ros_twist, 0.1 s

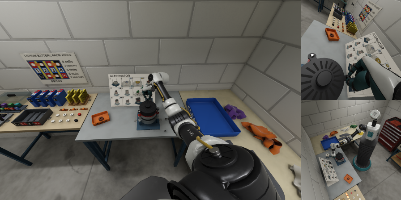R 587 -424 182, 0 0 -100, 89 45 0, 1, tips 14 34 125, 16 58 125, 6 43 73, -10 40 65, -22 39 58. Base. Head -37 41. Camera 61 -56 733, 60 -45 -66, -60 -80 0

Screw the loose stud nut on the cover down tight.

twist: {linear: {x: -0.004, y: -0.002, z: -0.002}, angular: {x: -0.02, y: -0.01, z: -1.76}}
gripper: {position: 0.000}
thumb: {thumb_x: 0.000, thumb_y: 0.000, thumb_z: 0.000}
index: {index_x: 0.000, index_y: 0.000, index_z: 0.000}
middle: {middle_x: 0.000, middle_y: 0.001, middle_z: -0.014}
ring: {ring_x: 0.000, ring_y: 0.000, ring_z: -0.016}
little: {little_x: 0.005, little_y: 0.005, little_z: -0.013}
cmd_vel: {linear: {x: 0.000, y: 0.000}, angular: {z: 0.00}}
head: {pan: 0.00, tilt: 0.00}
